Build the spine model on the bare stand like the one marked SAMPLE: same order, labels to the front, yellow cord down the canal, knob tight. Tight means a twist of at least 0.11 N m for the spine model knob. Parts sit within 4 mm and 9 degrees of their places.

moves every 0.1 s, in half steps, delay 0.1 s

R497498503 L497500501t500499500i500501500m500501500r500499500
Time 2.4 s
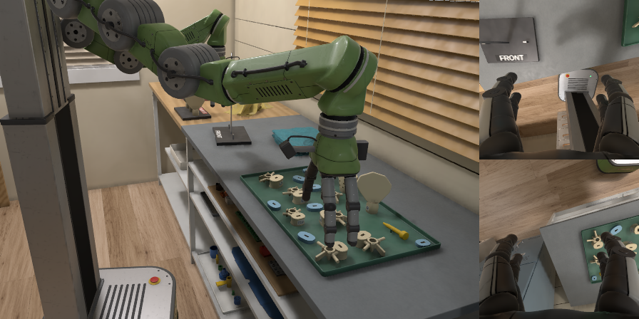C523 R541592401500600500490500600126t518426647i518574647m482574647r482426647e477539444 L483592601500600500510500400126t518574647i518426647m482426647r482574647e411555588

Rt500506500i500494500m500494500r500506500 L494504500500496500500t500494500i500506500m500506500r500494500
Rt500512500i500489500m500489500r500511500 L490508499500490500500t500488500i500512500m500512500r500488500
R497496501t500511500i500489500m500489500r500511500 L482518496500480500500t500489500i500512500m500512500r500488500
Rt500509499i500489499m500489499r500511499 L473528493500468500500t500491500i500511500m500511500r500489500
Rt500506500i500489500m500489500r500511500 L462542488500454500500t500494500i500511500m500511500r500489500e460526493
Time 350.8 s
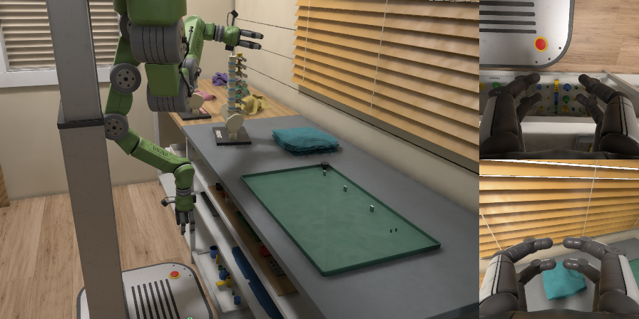C523 R528550631597523502503498400012t518485631i518513631m482513630r482487630e461564557 L449725600500600500465500594059t518538646i518462647m482462647r482538647e394612583

R573574423499518537500t500511493i500483490m500483490r500516490e542506473
R566578418501518538500t500502499i500497499m500497499r500503499e542502468 Le502498501
R560580417502520540500t500499502i500505503m500505503r500495503
R554584417504522541500
R551586418507522544500m500504502r500496502
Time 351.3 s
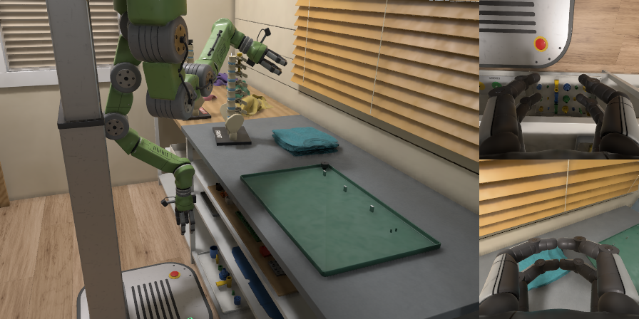C523 R546572610583555488487497401003t518490629i518508629m482509629r482491629e472566549 L449725600500600500465500594059t518538646i518462647m482462646r482538647e394611583

R547590418510524548500i500502501
R540592417511524549500
R537598420515526550500
R535596426521530553500
R536594433524532554500
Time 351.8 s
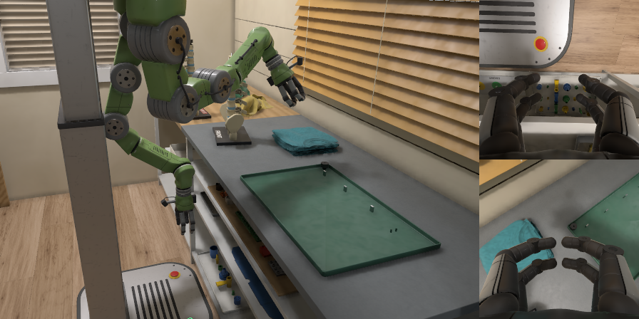C523 R557599588547586481467497406007t518489630i518511631m482511631r482489630e486568540 L449725600500600500465500594059t518538646i518462647m482462646r482538647e394611583

R538590438526530555500
R541582446530530552500
R543570456532530547500
R544558465533526540500
R541548470529522533500
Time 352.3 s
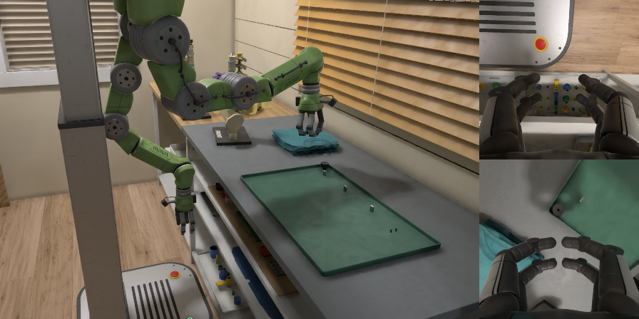C523 R568623575495600501441498419007t518489630i518511631m482511631r482488630e506570532 L449725600500600500465500594059t518538646i518462647m482462647r482538647e394611583

R534538478525518524500
R526530485518512514500
R514522493510508507500
R505514498
R501506498
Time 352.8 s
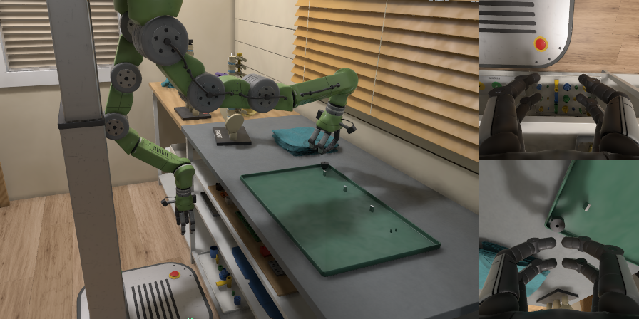C523 R573630572482597515433499426007t518489630i518511631m482511631r482488630e515570528 L449725600500600500465500594059t518538646i518462647m482462647r482538647e394611583

R500502500501500498500
hold
hold
R498498499
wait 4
R497498501
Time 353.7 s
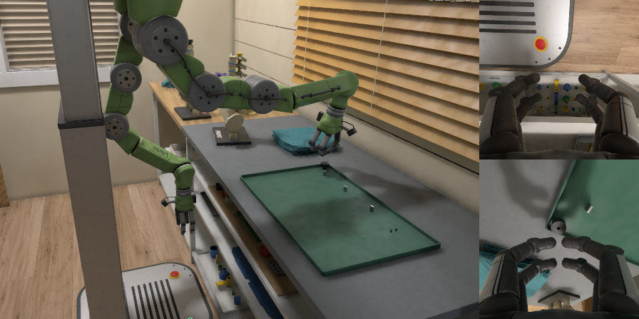C523 R573631572482597516433500426007t518489630i518511631m482511631r482488630e515570528 L449725600500600500465500594059t518538646i518462647m482462646r482538647e394611583

hold
hold
hold
R498508499
R498520499
R499532497
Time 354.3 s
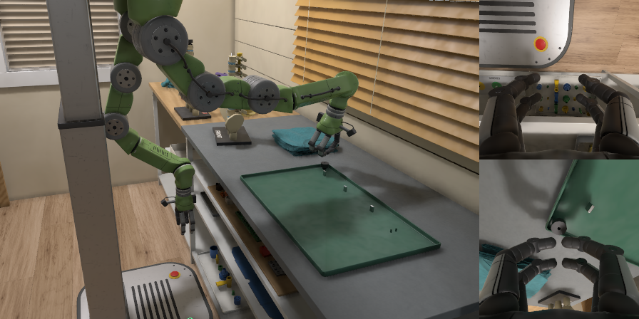C523 R573634572482597516433500426007t518489630i518511631m482511631r482488630e515571528 L449725600500600500465500594059t518538646i518462647m482462646r482538647e394611583

R499536497
R499528497
R499514497
R494504493
R486504487
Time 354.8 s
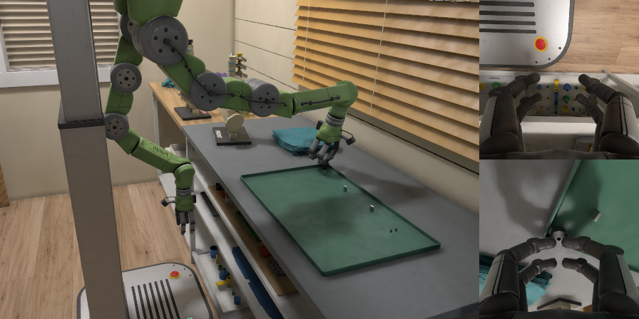C523 R573639571482597516433500426006t518489630i518511630m482511631r482488630e515573528 L449725600500600500465500594059t518538646i518462647m482462646r482538647e394611583

R478502480
R474502474t500499501
R473502471
R472502470i500501501
R472502470t500499502
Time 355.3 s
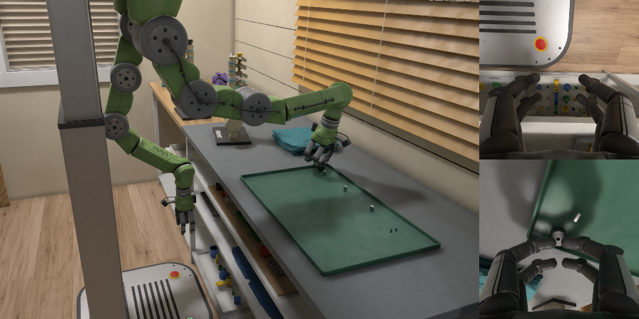C523 R568639565483597516433501426006t518489630i518511630m482511631r482488630e508579523 L449725600500600500465500594059t518538646i518462647m482462646r482538647e394611583

R473502471
R473502471
R472504470i500501501
R472504470
R472504470
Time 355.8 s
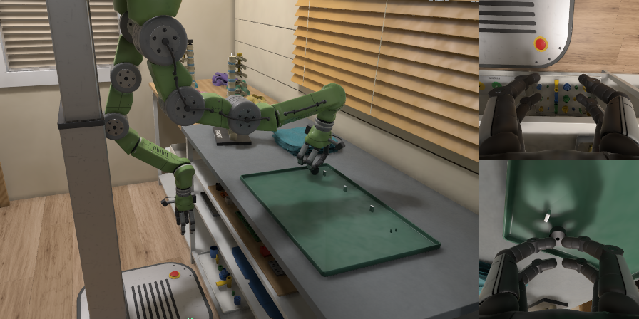C523 R561639558483597516433501426007t518488631i518511631m482511631r482488630e501584518 L449725600500600500465500594059t518538646i518462647m482462646r482538647e394611583

R472504470
R473504471t501500501
R479504478
R485504485
R491504492
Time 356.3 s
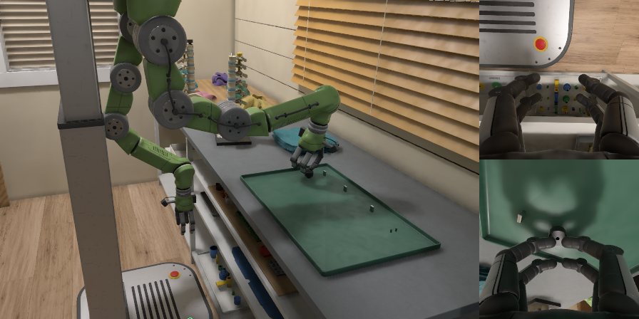C523 R556639552483597516433501426007t519489631i518511631m482511631r482488630e495586515 L449725600500600500465500594059t518538646i518462647m482462647r482538647e394611583

hold
Rt500499501
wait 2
R497496497
R497488497t499499501
R498478499498504499500i500501500
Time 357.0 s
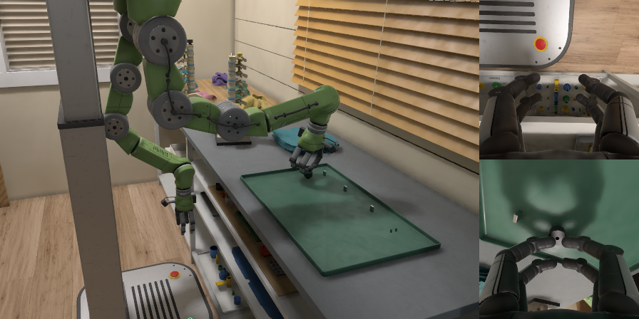C523 R556638552482597516433500426008t519488631i518512631m482511631r482488630e495585514 L449725600500600500465500594059t518538646i518462647m482462646r482538647e394611583

R500470500493508495500t499498499i500503499m500503500r500497500
R501472503488514488500t500492499i500508499m500508500r500492500
R503478503481520483500t500487501i500513500m500514500r500487500
R503492503479524482500t500487500i500513500m500513500r500487500
R503502503482522486500t500492500
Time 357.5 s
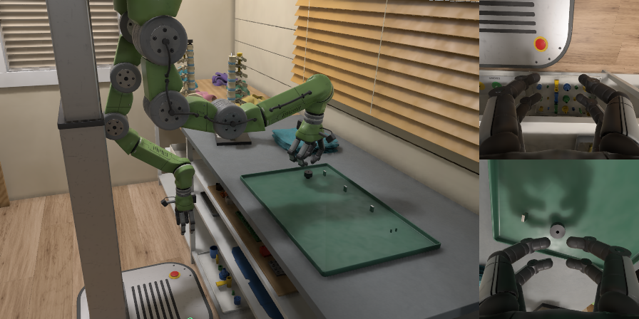C523 R557632552495600505423500436031t518476632i518523631m482523631r482478630e492585516 L449725600500600500465500594059t518538646i518462647m482462647r482538647e394611583

R501508503489514491500
R502508501494506493500
hold
hold
R498498499500500500500
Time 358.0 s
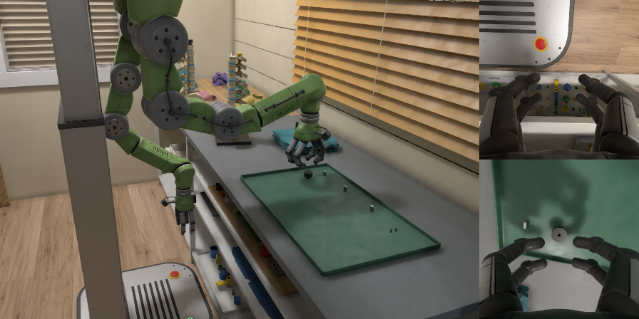C523 R558634552500600500419500442039t518473631i518527631m482527631r482473631e490587517 L449725600500600500465500594059t518538646i518462647m482462646r482538647e394611583

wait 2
R498510499
R498520499500502500500
R496532498
R498538499t500504500i500497500m500497500r500503500
R498530499t500506500i500492500m500491500r500508500
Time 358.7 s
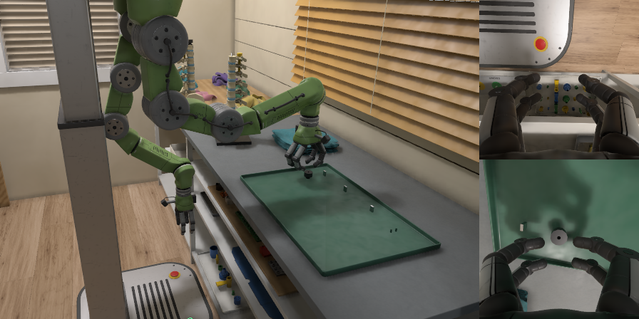C523 R557640552500600500418500442038t518473631i518527630m482527631r482473630e490590517 L449725600500600500465500594059t518538646i518462647m482462646r482538647e394611583

R498518499i500490500m500495500r500510500
Ri500495500m500495500r500505500
R498502499t500502500i500495500m500495500r500504500
hold
Rt500498500i500499500m500499500r500501500
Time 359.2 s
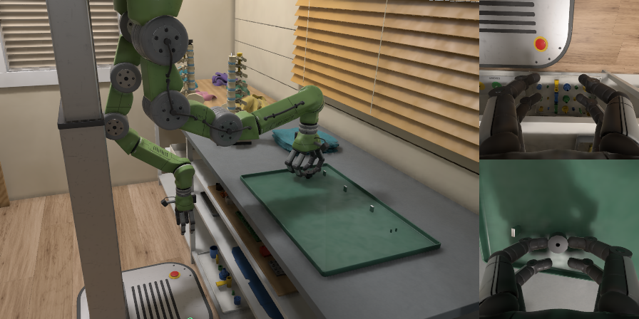C523 R557643552500600500418500442024t518479631i518519631m482519631r482482631e490591517 L449725600500600500465500594059t518538646i518462647m482462646r482538647e394611583

Rt500505496i500489494m500491494r500510494
Rt500513492i500479487m500481487r500520487
R498498499t500517490i500476484m500477484r500524484
R498488499t500515492i500479487m500486492r500514492
R497478501t500515493i500479489m500490497r500510497
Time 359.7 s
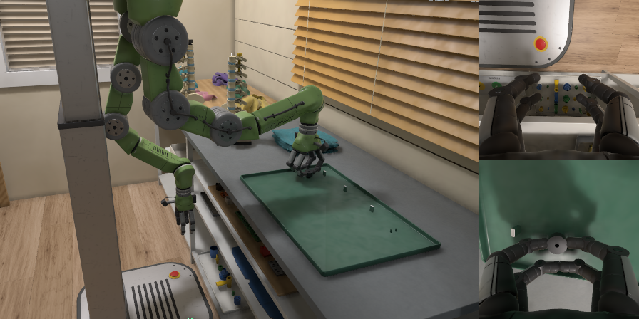C523 R557643552500600500418500442021t518480630i518516629m482507623r482494623e490590517 L449725600500600500465500594059t518538646i518462647m482462646r482538647e394611583

R496464505500496500500t501513495i500482492m500493499r500506500
R493452512500488500500t501510496i500485494m500497500r500503500
R488444527500476500500t501507497i500489495m500500501r500500501
R482442540499466502500t500505498i500491496m500502501r500498502
R474444554499454502500t500504498i500493497m500504502r500496502
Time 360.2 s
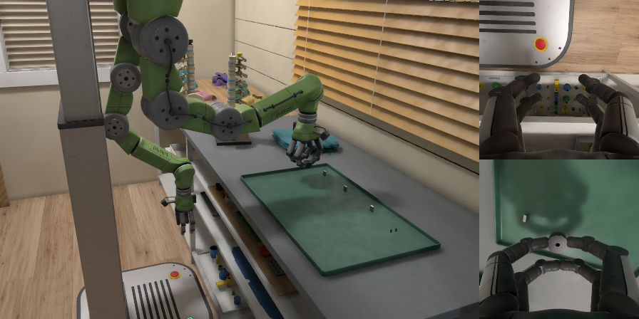C523 R555630558500600500429500430021t519480631i518517631m482507627r482494627e490584520 L449725600500600500465500594059t518538646i518462647m482462646r482538647e394611583

R469450565500444500500t500503499i500494498m500504502r500496502
R465454570500440500500t500503499i500495498m500504502r500496502
R464454572500440500500t500502499i500496498m500503501r500496502
R464456572502440501500m500503501
R462458571502440501500
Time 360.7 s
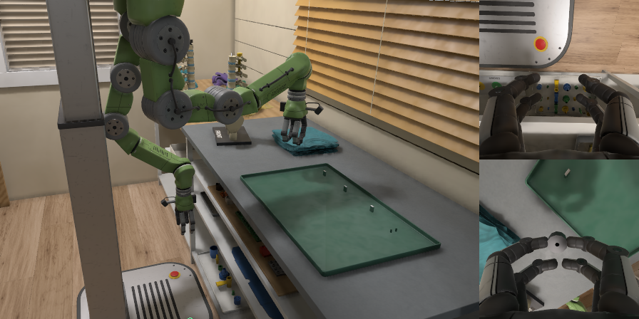C523 R546618576500600500475500403022t519479631i518517631m482512629r482488630e489575528 L449725600500600500465500594059t518538646i518462647m482462646r482538647e394611583

R460460572500440500500i500497499m500502501r500498501
R460462572500440500500t500502499
R463466565502446501500
R466472553502456501500
R474480539502468501500m500501500
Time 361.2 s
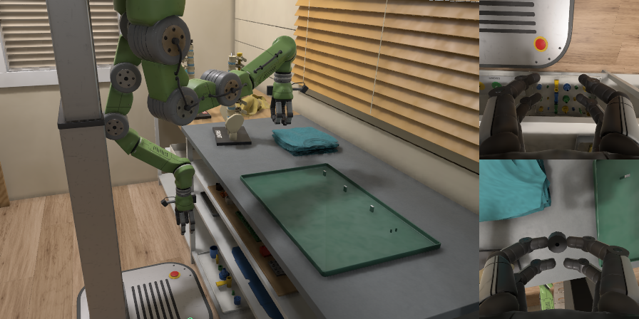C523 R536609594500600499525499403022t519479631i518517631m482514630r482487630e488565538 L449725600500600500465500594059t518538646i518462647m482462646r482538647e394611583

R483486523500480500500
R492492509500490500500
hold
R499498497502500501500
hold
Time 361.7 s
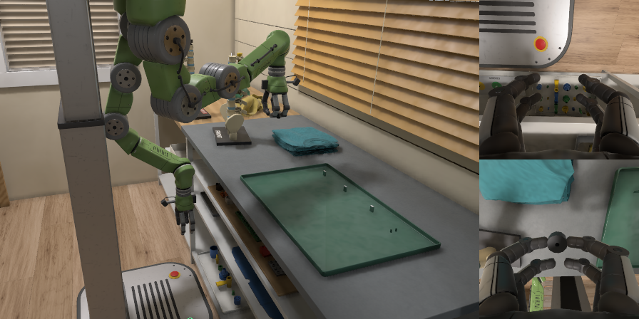C523 R534607598500600499534499406022t519479631i518517631m482515630r482487630e487563540 L449725600500600500465500594059t518538646i518462647m482462647r482538647e394611583

hold
R498494499 L498494499
R498484499e500480500 L498484499e498488499
R498470499e500466500 L501472498e500474500
R499460497e500460500 L501462498e502462501
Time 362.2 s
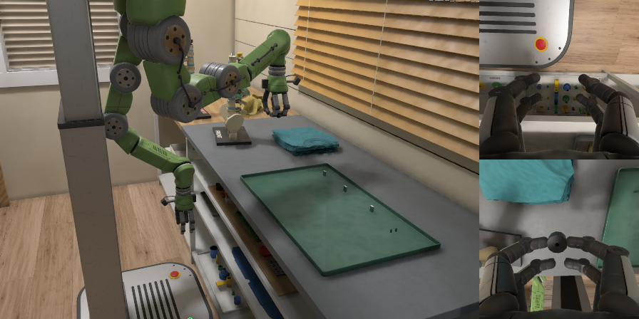C523 R534605598500600500534500406022t519479631i518517631m482515630r482487630e487560540 L449723600500600500465500594059t518538646i518462647m482462647r482538647e394609583

R499454497e500456500 L500454500e498458499
R499448497e502452501 L498448499e495456498
R499448497e502454501 L498450499e496456498
R499454497e500456500 L501454498e500456500
R499458497e500458500 L500458500e502458501
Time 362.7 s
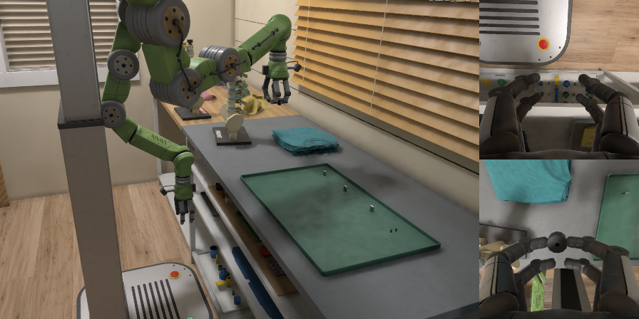C523 R534591598500600500534500406022t519479631i518517631m482515630r482487630e487548540 L449709600500600500465500594059t518538646i518462647m482462647r482538647e393597583

R499458497e500458500 L500458500e500458500
R498456499e500458500 L498456499e500458500
R498458499e500458500 L499458497e502458501
R499456497e500458500 L499458497e502458501
R499456497e500458500 L500456500e500458500
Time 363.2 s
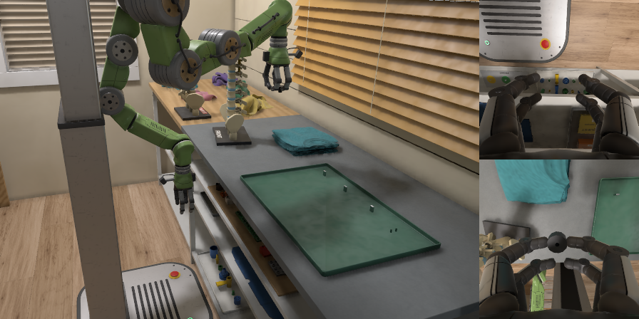C523 R534581598500600500534500406022t519479631i518517631m482515630r482487630e487536540 L449699600500600500465500594059t518538646i518462647m482462647r482538647e393586583

R499458497e500460500 L500458500e502458501
R499456497e500458500 L498456499e500458500
R499456497e500456500 L499456497e500458500
R496456498e500458500 L499458497e502458501
R496456498e500458500 L498458499e502458501
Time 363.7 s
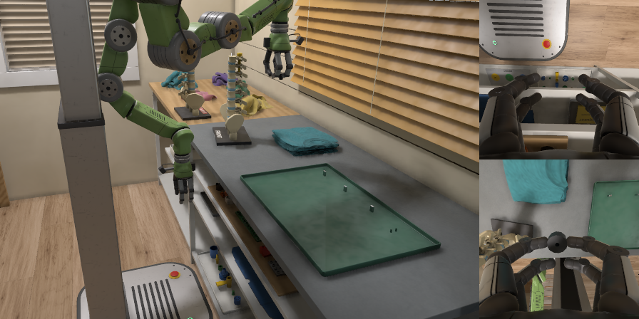C523 R534570598500600500534500406022t519479631i518517631m482515630r482487630e487525540 L449688600500600500465500594059t518538646i518462647m482462647r482538647e393575583

R499458497e500458500 L498458499e502458501
R499456497e500458500 L500456500e500458500
R499458497e500460500 L501458498e502460501
R499464497e500464500 L501466498e505460502
R499476497e500474500 L498478499e510468502
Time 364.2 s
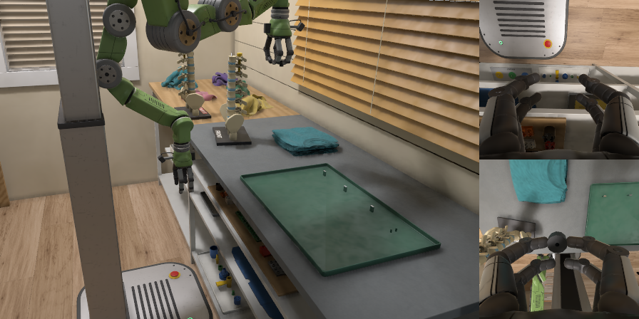C523 R534558598500600500534500406022t519479631i518517631m482515630r482487630e487514540 L449676600500600500465500594059t518538646i518462647m482462647r482538647e393564583

Re500486500 L498488499
hold
hold
hold
hold
